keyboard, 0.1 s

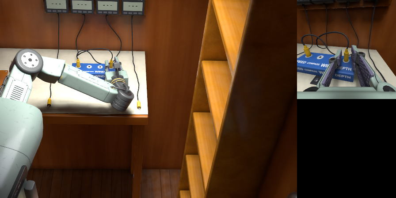R -87 1145 1459, -21 10 97, 98 0 21, 27. Camera 1206, 4 67 74, 100 -6 0

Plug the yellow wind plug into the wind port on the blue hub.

> z6
